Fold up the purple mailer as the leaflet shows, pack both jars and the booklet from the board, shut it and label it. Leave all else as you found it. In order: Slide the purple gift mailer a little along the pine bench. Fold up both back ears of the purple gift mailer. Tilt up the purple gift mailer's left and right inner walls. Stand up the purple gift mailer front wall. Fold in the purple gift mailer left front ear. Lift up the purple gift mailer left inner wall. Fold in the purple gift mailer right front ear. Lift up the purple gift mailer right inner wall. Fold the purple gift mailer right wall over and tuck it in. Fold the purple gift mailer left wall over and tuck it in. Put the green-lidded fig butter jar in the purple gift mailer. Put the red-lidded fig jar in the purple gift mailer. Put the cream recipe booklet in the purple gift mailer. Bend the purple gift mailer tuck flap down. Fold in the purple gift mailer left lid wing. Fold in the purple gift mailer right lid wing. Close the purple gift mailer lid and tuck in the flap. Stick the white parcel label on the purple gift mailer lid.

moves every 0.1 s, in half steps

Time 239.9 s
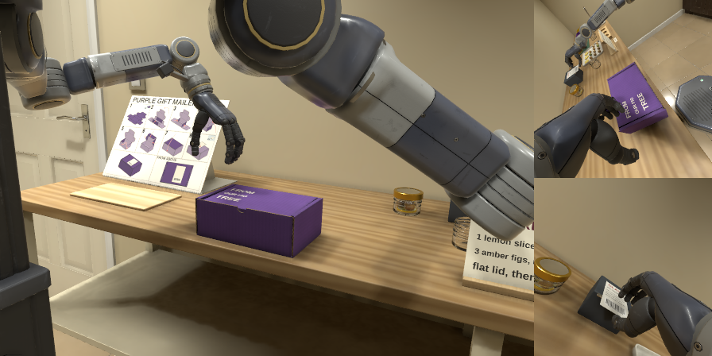C513 R622558470527582550540443572034t515523624i521571625m504571625r487572622l473574609e564524355 L471540479488599498409489539073t515497624i521409626m504409626r488409622l472408608e385503464

R505526511501500498500e499494523
R507516511
R508508515
R505500513r500497500l500497500
R499496506t501510498i500495499m500497499
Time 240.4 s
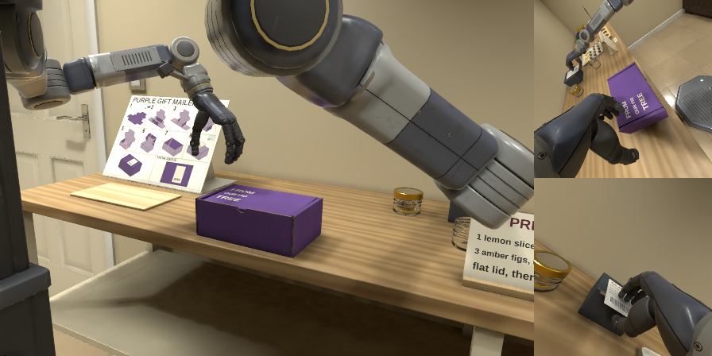C513 R624561474528582550540443572033t515523624i521571625m504571625r487570622l473572609e563523361 L471540479488599498409489539073t515497624i521409626m504409626r488409622l472408608e385503464

Rt500504500i500496500m500495500r500495500l500495500e503494505
R497494497t500502501i500497500
R497492495t499500502i500497501m500496501r500495500l500495500
R495494495t500502500i500496500m500496500
Rt500505500i500496500m500495500r500495500l500495500
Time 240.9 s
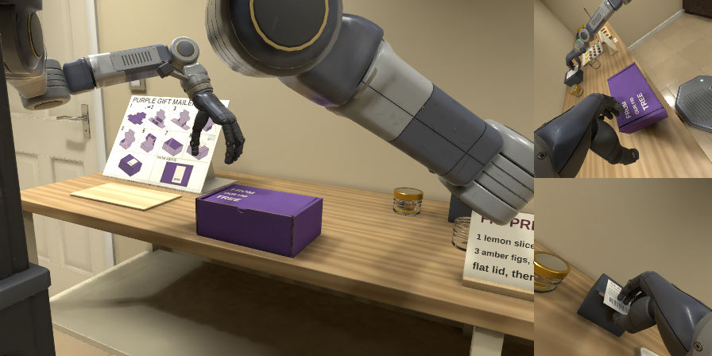C513 R624560473528582550540443572020t515529624i521564625m504564625r487563622l473566609e564522360 L471540479488599498409489539073t515497624i521409626m504409626r488409622l472408608e385503464

R495494497t500505500i500495500m500495500
R495492497i500496500m500495500r500495500l500495500
R495492497t500504500i500495500m500496500
R495494495t500505500i500495500m500495500r500495500l500495500
Rt500505500i500495500m500499500r500495500l500495500
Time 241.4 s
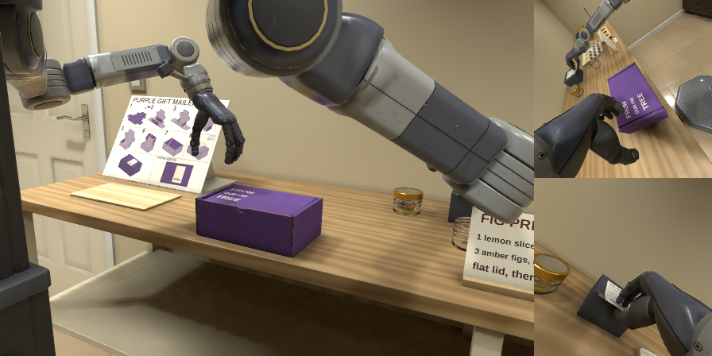C513 R624559473528582550539443572008t515535625i521558626m504559626r487556622l473558609e565521359 L471540479488599498409489539073t515497624i521409626m504409626r488409622l472408608e385503464

R495496497t500505500i500494500r500495500l500495500
Rt500506500i500499500r500495500l500495500
Rt500506498i499495498m500497499r500498499
R498500499t501509497i499493498m500496499r501497499
Rt501509497i499492498m500495499r501496498l500497500
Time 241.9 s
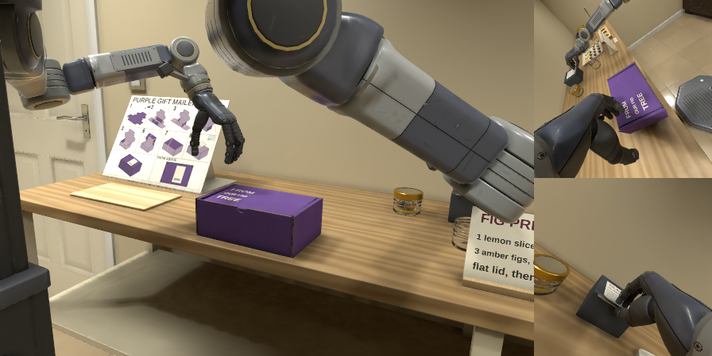C513 R624559473528582550539442572002t515540624i521556626m504557626r487554622l473553609e565521359 L470540479488599498409489539073t515497624i521409626m504409626r488409622l472408608e385503464

Ri500492498
Rt501507498i500492497
R495498497499500502500t501508497i499491497m500496498
R496488501497500503500t501509497
R499476502495500503500t501510497i499490497m500495498r501496498
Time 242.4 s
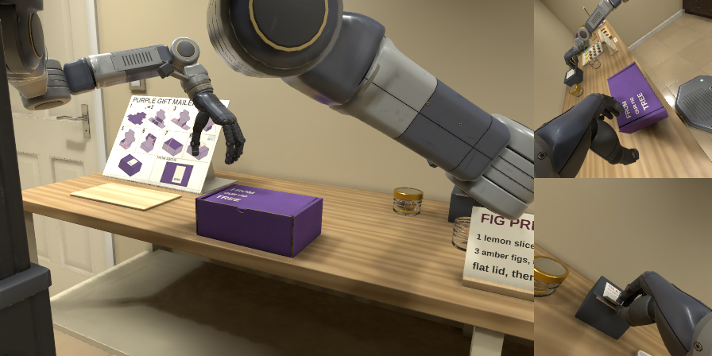C513 R624557473527583549540444573000t515542624i521554626m504555625r487553622l473550609e566520359 L471540479487599498409489539073t515497624i521409626m504409626r488409622l472408608e385503464

R500468502495500503500t501510496i500490496
R501462506495500503500t502512496i500490496r500499500
R504456509493500504500t502512496i499490496m500495498
R505454513491500504500t502513495
R506454515489500507500t502514494i499489495m501494497r500499500
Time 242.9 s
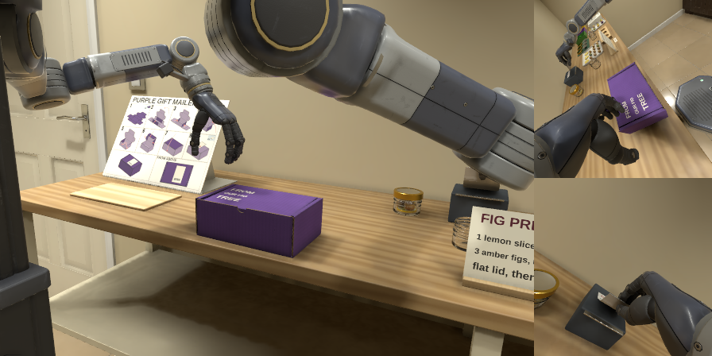C513 R625547476524587543542451576000t515543624i521553626m503554625r488551621l473550609e568513363 L471540479488599498409489539073t515497624i521409626m504409626r488409622l472408608e385503464

R506450517487500507500t502515494i499488495
R508444517485500508500t502516494m501494497
R508438515483500508500t502517493i498487495m500493497r500499499
R508436515482500510500t502518492i498486494
R503446514483500508500
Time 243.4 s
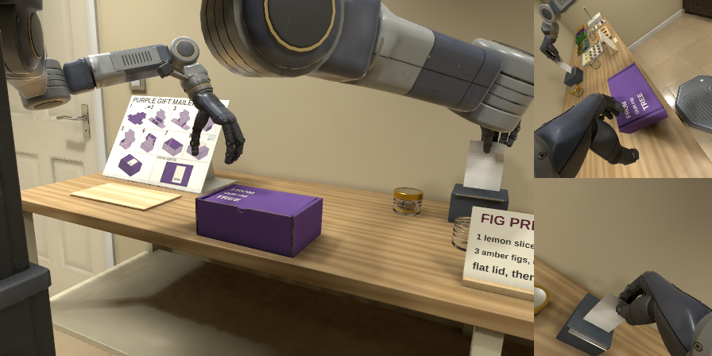C513 R628532480516594529545467583000t515543623i521553626m504554625r488549620l473550609e569499375 L471540479488599498409489539073t515497624i521409626m504409626r488409622l472408608e385503464

R499470506491500504500t503520491i499485493m501493496
hold
Rt503522490i499484493m500492496
R497498497
Rt503524488i496484492m500491495
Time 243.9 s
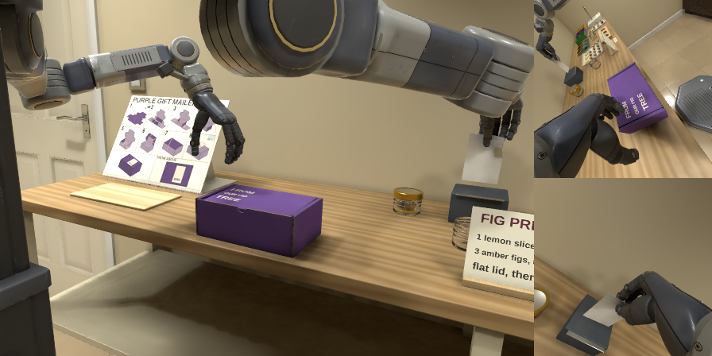C513 R628530481515595527546469583000t516543624i526551625m503555626r488549620l473550609e567494379 L471540479488599498409489539073t515497624i521409626m504409626r488409622l472408608e385503464

R486498495
R458496487t502526487i493484492m502489494r500499500
R433494479502498500500t502527486i493484492e526504436
R419494472e523502433
R406494469500496500500t504528486i496481491m500488494r500499500
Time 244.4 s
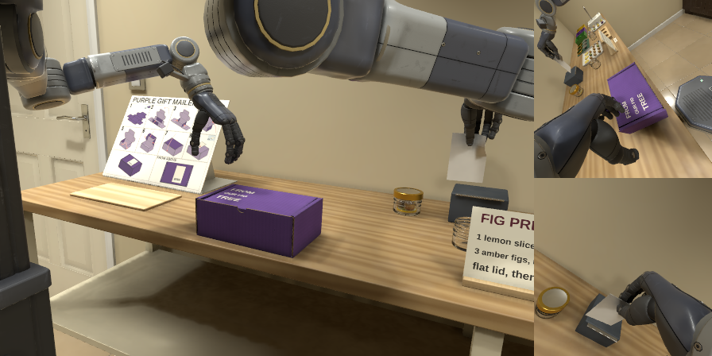C513 R613529476515595528545468584000t514544623i520553625m506555625r488548620l473550609e572496366 L471540479488599498409489539073t515497624i521409626m504409626r488409622l472408608e385503464

R398494468500496500500
R396494469502496500500
R397494471t506528485i499480490m499487493r501498500e505504462
R397494471500496502500
R398492468
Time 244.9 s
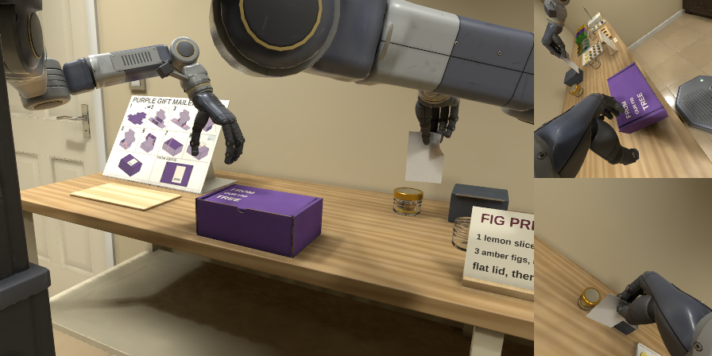C513 R588528469515594530542467584000t514544623i521553626m504555625r488546620l473550609e574497353 L471540479488599498409489539073t515497624i521409626m504409626r488409622l472408608e385503464

R398492468500496500500
R399492470e500506492
R399494470500496500500e499504502
R399494470500496500500e498506509
R401496472500496500500e497508515
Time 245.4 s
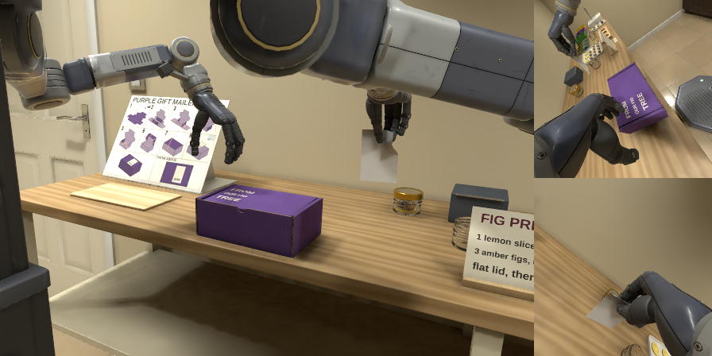C513 R558526460514594531539466585000t514544623i521553626m503555625r489546620l473550609e574500351 L471540479488599498409489539073t515497624i521409626m504409626r488409622l472408608e385503464

R402498478502496500500e496508526
R406500483504498499500e492514537
R411504490507500496500e490516545
R415506495513500493500
R418508501515502492500
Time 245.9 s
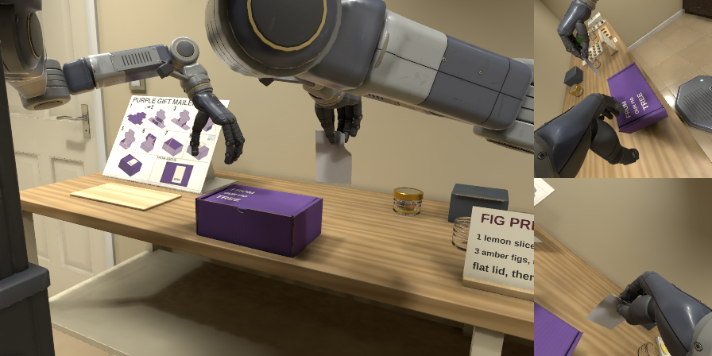C513 R533527458518591538537458583000t514544623i521553626m503555625r489546620l473550609e572505361 L470540479488599498409489539073t515497624i521409626m504409626r488409622l472408608e385503464

R419510505517502492500
R419512507517502492500t507527486i499479490r500499499e470526567
R421514506517502494500e465522568
R422512508517502494500e457524570
R422512508517502492500e450526569
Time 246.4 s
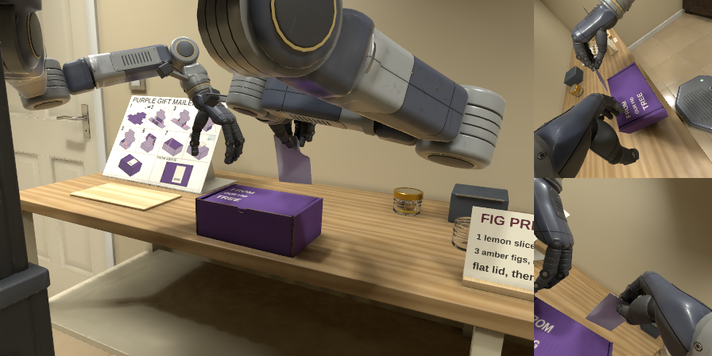C513 R512530461524582552535443574000t514544623i520553626m503554625r489545619l473550609e562512379 L470540479488599498409489539073t515497624i521409626m504409626r488409622l472408608e385503464

R440510506513500493500e458518551
R473504500507500496500
R495500497
hold
hold
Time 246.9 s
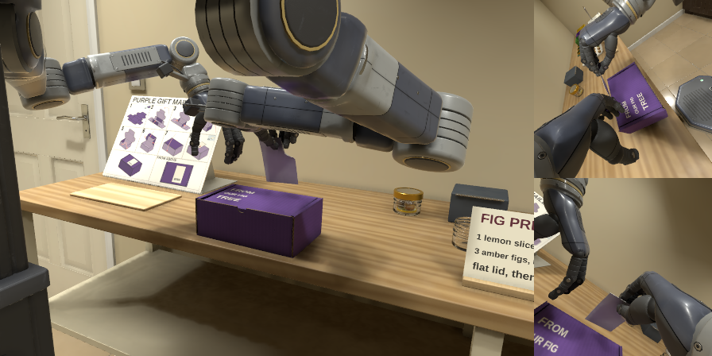C513 R506531462527579556534438571000t514544623i520553626m503554625r489545619l473550609e556515386 L470540479488599498409489539073t515497624i521409626m504409626r488409622l472408608e385503464

hold
R498518500500502500500
R494534499498506500500
R489532490497504503500
R489522478493502504500
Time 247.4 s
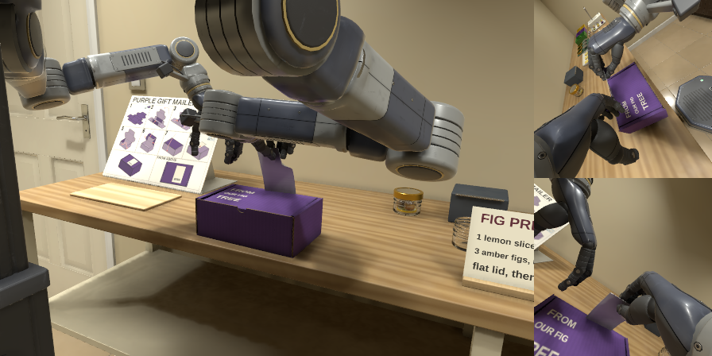C513 R505537461527580553537440571000t514544623i520553626m503554625r489545619l473550609e554518386 L470540479488599498409489539073t515497624i521409626m504409626r488409622l472408608e385503464

R489518472489500505500e496504501
R485518473489500505500
R488520476489500505500
R489524478487500507500
R491526479487500507500
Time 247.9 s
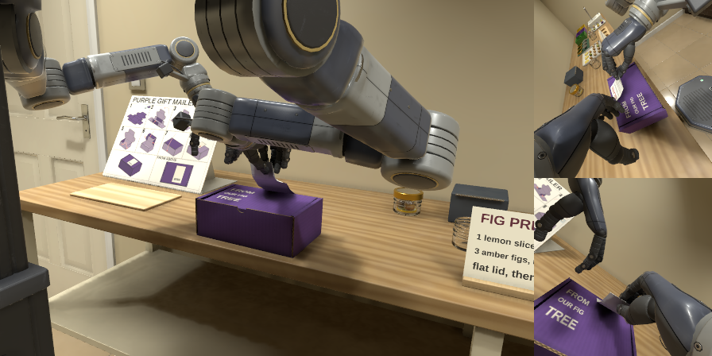C513 R501543454522587544540451578000t514544623i520553626m503554625r489545619l473550609e553521386 L470540479488599498409489539073t515497624i521409626m504409626r488409622l472408608e385503464

R492528483485500508500
R495530487485500508500
R495532489487500507500
R495532489487500507500e500508492
R495530489489500505500t506526487i499478489m502487493r500501500e499506494 L505502495
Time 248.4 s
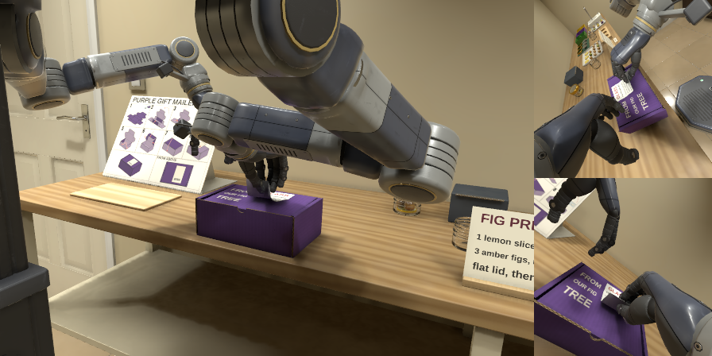C513 R500552451517593532542464583000t514544623i520553626m504554625r489545619l473550609e552525383 L470540479488599498409489539073t515497624i521409626m504409626r488409622l472408608e385503464

R496518493493500504500e499504496 L535512482e525498509
L566522468e548502513
L582528462500498500500e560508513
L583528460e564510510
L578528463e563510506
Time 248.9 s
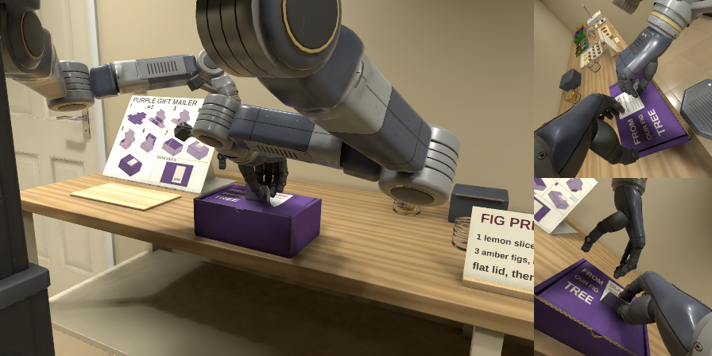C513 R499554450515594530543466584000t516544623i522553626m508554625r489546619l473550609e552525383 L489547470487599497408489539073t515497624i521409626m504409626r488409622l472408608e397504467

L568528466e558510503
L538532479
L510532491
L500528498
L498522499
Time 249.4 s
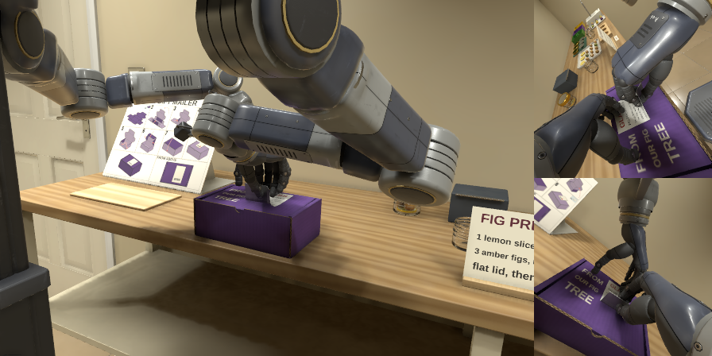C513 R499554450515594530543466584000t516544623i522553626m508554625r489546619l473550609e552525383 L497555467488599497408490539072t515497624i521409626m504411625r488409622l472408608e405507466

L498520499
Rt504520491i498483493m497489494r500501500 L496526499m499498501
Rt501507498i499494498m499496498r500501500
R497500497t500499500i499501500m501501500l500501500
Rt500498500i498502500m502502500r500502500l500503500 L494522501i501500500
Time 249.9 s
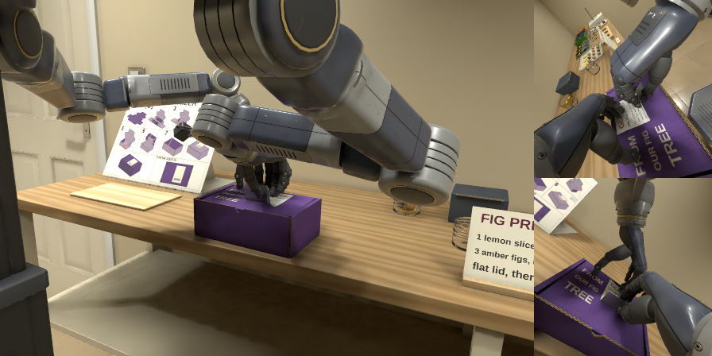C513 R499554450516594530543466584000t516544623i523555627m507556626r489547619l473551609e552525383 L497556467491600497408493539071t515497624i520410625m504413623r488409622l472408608e404509465

Rt500496500i499502500m501502500r500503500l500504500 Li501499500m499495502
Ri499501499m501502499r500503500
Rt500496500 Li501499500m499493503
Rt500495501i500501499
Rt500491501i500504499m500503500r500506501l500506500 Lm499492503
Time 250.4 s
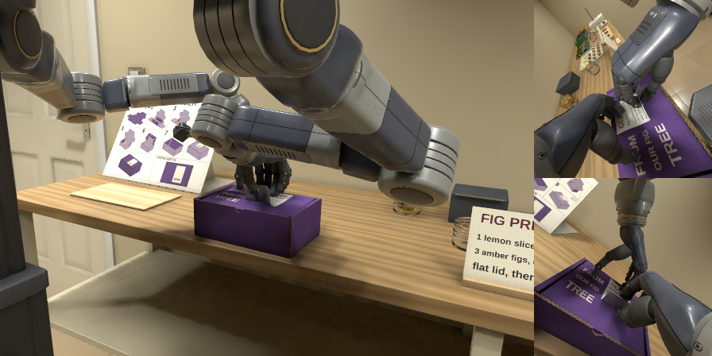C513 R499554450515594530543466584004t516540623i522558626m508559625r489550619l473555609e552525383 L497556467492600497408494539071t515497624i521409625m505412623r488409622l472408608e404510465

Rt499493501m498501500r499508502l499508500 Li501499500m498493503
Rt499493500i499506499m498502500r499510502l499508500 Lm498492503
R500500500t499496500i499503500m497503500r499508501l500506500
R500500498t500495501i500504501m498505501r500508501l500506500 Lm498491504
R498498490i500502501
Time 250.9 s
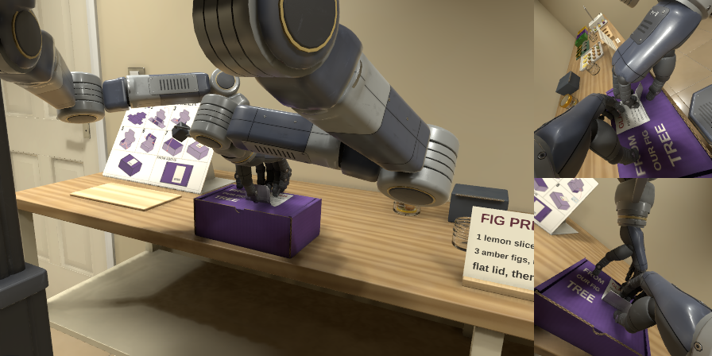C513 R499554450515594530543466584018t515531624i521564625m505563625r488563621l473566609e552526383 L497556467492600497408493539071t515497624i521409625m504412624r488409622l472408608e404510465

R494498485t500495500i500504500m499505500r500505500l500505500 Lm499490504
R492498483t500496500r500504500 Lm499488504
R492498481r500502500 Li499501500
R497492478498494500500t500496500i500502500m500502499r500504500l500504500 L494524501500498510500m498487503
R502486475494488501500t500496500i500500499m500501498r500504500l500504500 Lm498486503
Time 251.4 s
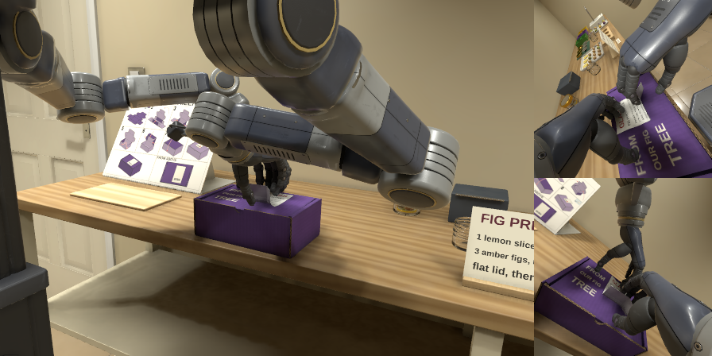C513 R497553445514594530541467585037t515524624i522576626m504575627r488570622l473572609e552526382 L497555467492600497408494538071t515497624i521409625m505412625r488409622l472408608e404510465

R515474470487480505500t500495500i499499499m500500498r500505500l500504500e541472466 Lm498486503
R525466467483474508500t500497500i499495499m500497498e554462450 Lm497485503
R517476476491480504500i499491499m500496498r500501500
R508492492m500498500
Ri500499500 Lm498485502
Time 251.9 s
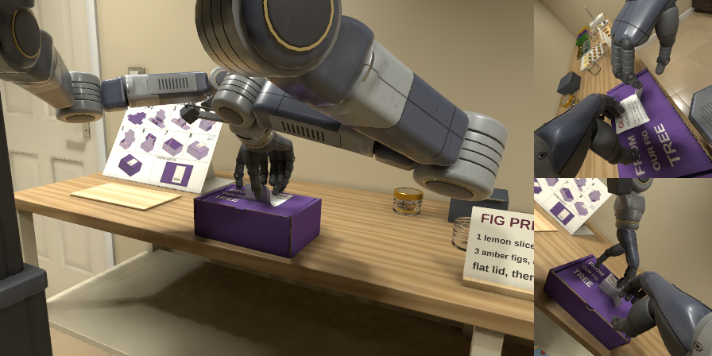C513 R500548439508597524529475593037t515521624i521572625m504573625r488574622l473575609e561521374 L497555467492600497408494538071t515497624i521410625m503412625r488409622l472408608e404510465

Ri500501500m500500501 Lm499484502
Lm499483502
hold
R504502499
R504502501 Lm499483501
Lm499482501
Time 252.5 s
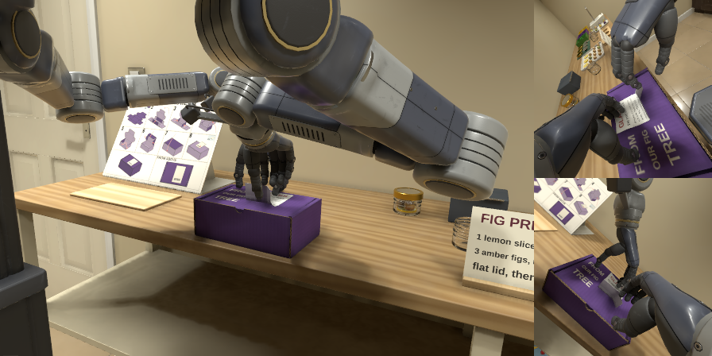C513 R501548440508597523529475592037t515521624i521573625m504573625r488574622l473575609e561521374 L497555467492600497408494538072t515497624i521410625m504411625r488409622l472408608e404510465

hold
hold
Lm498482501
R507492496
R516478488498496500500
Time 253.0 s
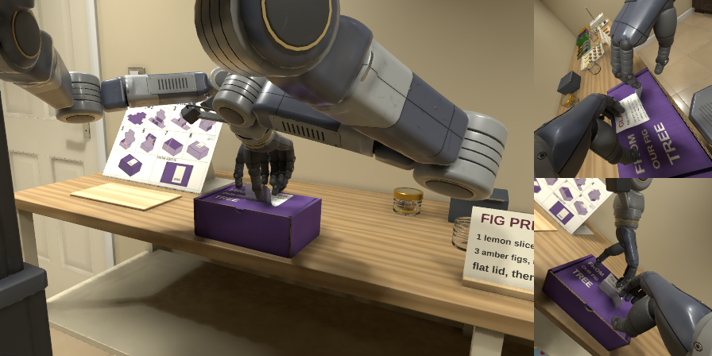C513 R501547440508597523529475593037t515521624i521573625m504573625r488574622l473575609e561520373 L497555467492600497408494538072t515497624i521410625m504410625r488409622l472408608e404510465

R525478484496488501500t500499500i500501500m500502500r500501500l500502500
R530492481496476501500
R534502480494466501500t500498500i500502500m500502500r500502500l500502500
R534506478492464500500e538454407
R534508480494464499500t500497500i500502500m500502500r500502500l500502500e530444411
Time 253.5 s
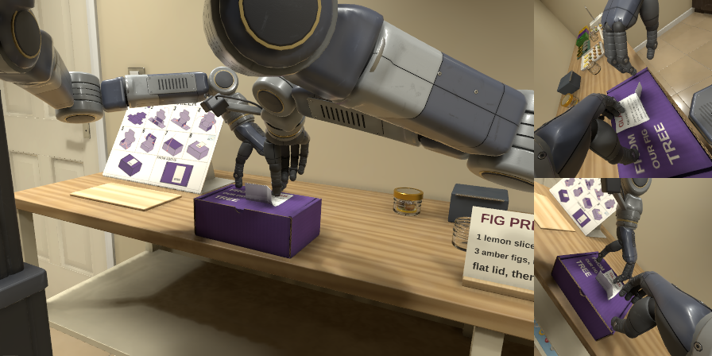C513 R507545435503598520510480597041t515519624i521575625m504575625r488575622l473577610e570512354 L497555467492600497408494538072t515497624i521410625m504410625r488409622l472408608e404510465

R532508480494464501500r500502500 Lm498482501
R532508480492466502500t500497500i500502500m500502500r500502500l500502500
R531510483494466501500r500502500
R526518488496472501500
R517526492498486500500
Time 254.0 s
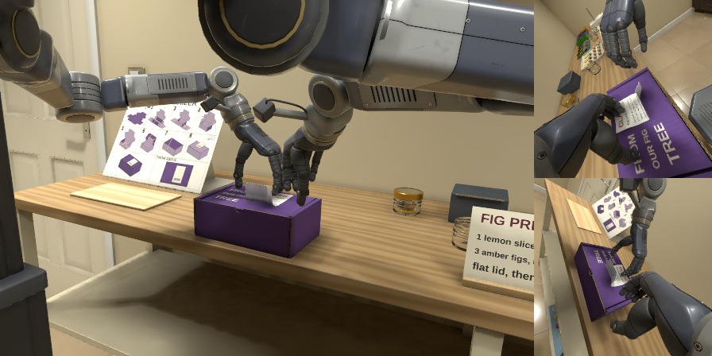C513 R516548429497599514476486596047t514516624i521577625m504577625r488578622l473580610e574496337 L497555467492600497408494538072t515497624i521410625m504410625r488409622l472408608e404510465

R507536496
R502542500
R502538501
R502530501
R502526500
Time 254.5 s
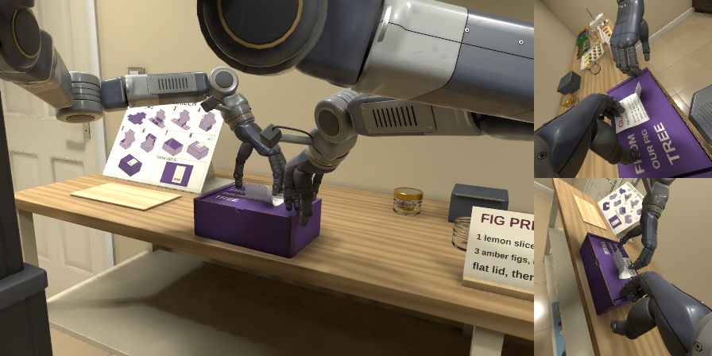C513 R517557429497599514474486596047t514516624i521577625m504577625r488578622l473580610e573502335 L497555467492600497408494538072t515497624i521410625m504410625r488409622l472408608e404510465

R502526500 Lm498481501
R503528497496500501500
R503526497m501501503
Rm501501504 Lm499482501
hold
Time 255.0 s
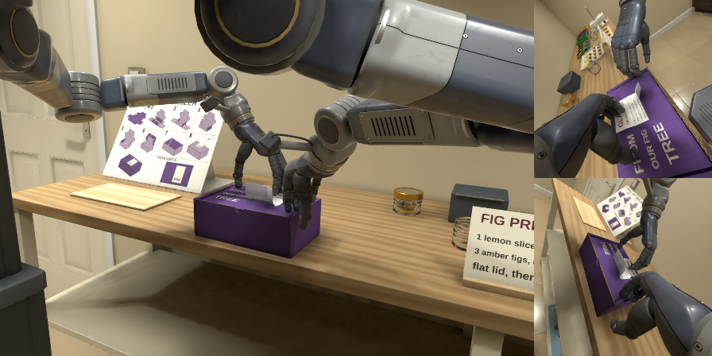C513 R516558429497598517474483595047t514516624i521577625m504577622r488578622l473580610e572504333 L497555467492600498408494538072t515497624i521410625m503410625r488409622l472408608e404510465

Rm501501505
L500522498500502510500m500482501
Rm501502506 L494518493500504510500
L490514484
Rm501504506 L490514474498504509500
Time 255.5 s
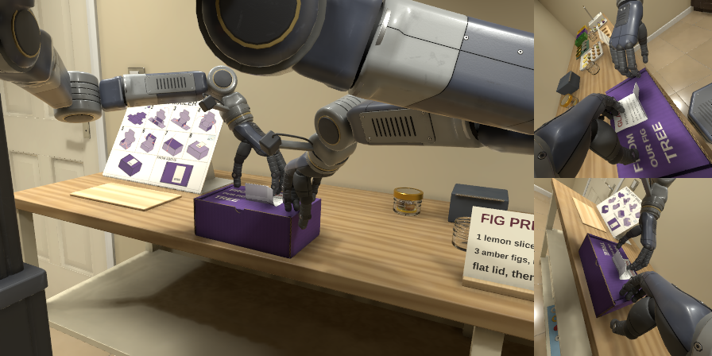C513 R516558429497598518474482595046t514516624i521577625m504576623r488578622l473580610e572504333 L496555466491600498408493538075t515497624i521410625m502404625r488409622l472408608e403510465

L490512465m502488501
L487512464e496496501
Rm500506506 L489506470m503495501e497490503
Rm500506506 L491494478m504499501
Rm500507505 L492486485m504503501
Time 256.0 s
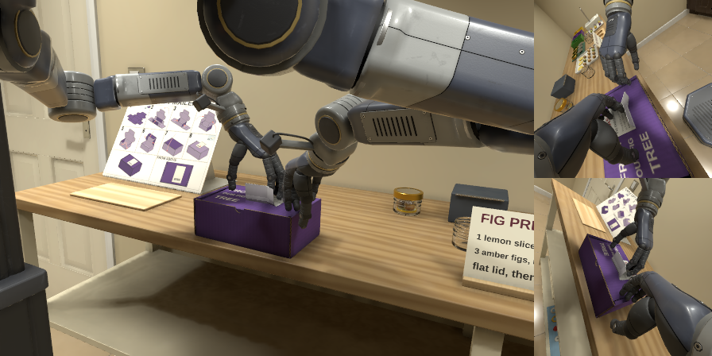C513 R516558429496598518474482595046t514516624i521577625m504575625r488578622l473580610e572504333 L493554458490599498409491540081t515497624i521410625m504392626r488409622l472408608e400509465

Rm500508505 L493482487m502510501
L492486485m499512500
Rm500508505 L490494482m499510499
Rm500509505 L487498480m499507498
L487500480m500505499
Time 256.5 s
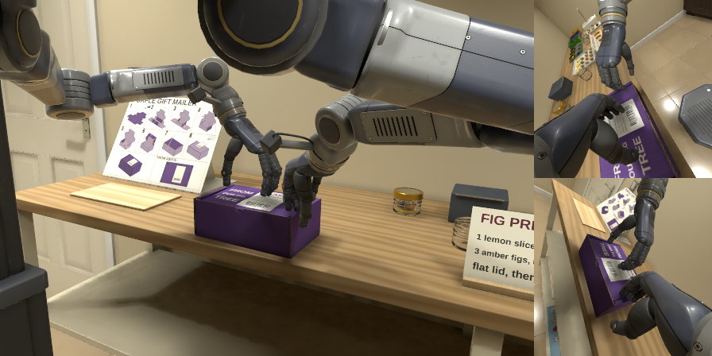C513 R516558429496598518473482595046t514516624i521577625m504576625r488578622l473580610e572504333 L491551454488599498409490540074t515497624i521410625m504406626r488409622l472408608e398508465

Rm500510505 L491500486
hold
L500502498
Rm501511504 L500502500
hold
hold
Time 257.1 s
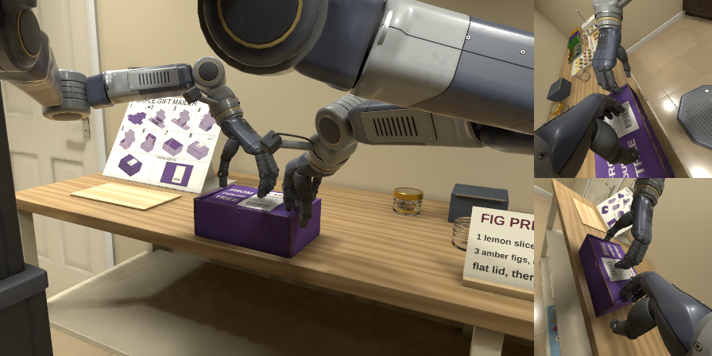C513 R516558429497598518474482595047t514516624i521577625m504577625r488578622l473580610e572504333 L490551451488599498409490540073t515497624i521410625m504409625r488409622l472408608e397509465

Rm500511505
Rm500511505 L501502506
Rm500512505
hold
hold
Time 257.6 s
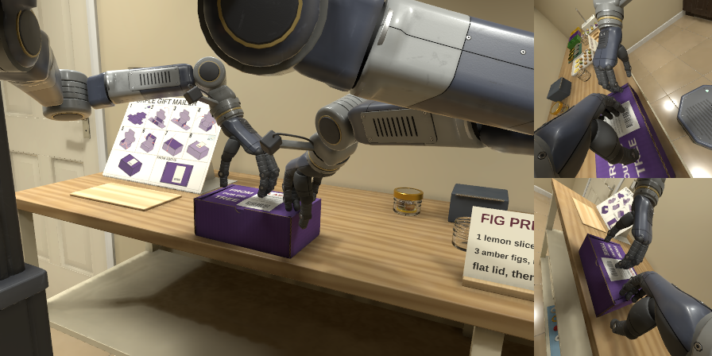C513 R516558429496598518474482595047t514516624i521577625m504577625r488578622l473580610e572504333 L490552452488599498409490540073t515497624i521410625m504409625r488409622l472408608e397509465

L501514512
L501526522
Rm500512505 L495528514e495506497
L488524494
Rm500513505 L474518467
